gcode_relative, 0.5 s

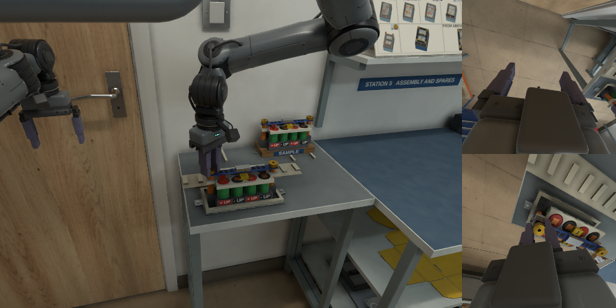R 275 -219 112, 1 0 -100, 53 -85 0, 25. L 419 147 174, 0 0 -100, 0 -100 0, 94. Base. Camera -325 -77 507, 83 -27 -49, -30 -95 2

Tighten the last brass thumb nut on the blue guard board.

T1 G91 G1 X0.9 Y0.0 Z-0.2 A0.0 B0.0 C-32.4 S0.0
